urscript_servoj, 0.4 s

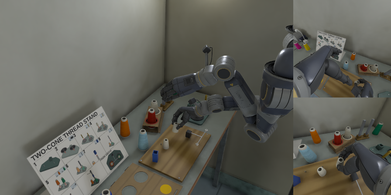R joints -16 6 -24 88 -32 -58 96, 495 12 89, 33 44 -83, 81 -59 1, 19, tips 15 29 124, 23 63 125, 6 63 125, -10 42 57, -21 41 52. L joints -70 34 55 133 -36 -92 39, 452 120 352, 44 -42 -80, -73 -69 -4, 96, tips 15 12 123, 21 -106 124, 4 -106 125, -13 -107 122, -28 -104 102. Torso joints 681. Base. Camera 78 919 865, 47 -71 -53, -84 -54 -2
servoj([-0.2740, 0.1105, -0.4180, 1.5443, -0.5577, -1.0149, 1.6802]) # right
rq_move(203) # right
set_thumb([0.015, 0.029, 0.124]) # right
set_index([0.023, 0.063, 0.125]) # right
set_middle([0.006, 0.063, 0.125]) # right
set_ring([-0.010, 0.042, 0.057]) # right
set_little([-0.021, 0.041, 0.052]) # right
servoj([-1.2150, 0.5999, 0.9538, 2.3204, -0.6330, -1.6098, 0.6796]) # left
rq_move(0) # left
set_thumb([0.015, 0.012, 0.123]) # left
set_index([0.021, -0.106, 0.124]) # left
set_middle([0.004, -0.106, 0.125]) # left
set_ring([-0.013, -0.107, 0.122]) # left
set_little([-0.028, -0.104, 0.102]) # left
set_torso([0.681])
set_base([0.000, 0.000, 0.0000])

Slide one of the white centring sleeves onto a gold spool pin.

servoj([-0.2333, 0.0456, -0.3639, 1.7124, -0.6725, -1.2345, 1.7761]) # right
rq_move(243) # right
set_thumb([0.016, 0.043, 0.120]) # right
set_index([0.022, 0.057, 0.123]) # right
set_middle([0.006, 0.055, 0.122]) # right
set_ring([-0.011, 0.043, 0.056]) # right
servoj([-1.2144, 0.6001, 0.9538, 2.3195, -0.6329, -1.6093, 0.6795]) # left
set_base([0.000, 0.000, -0.0001])
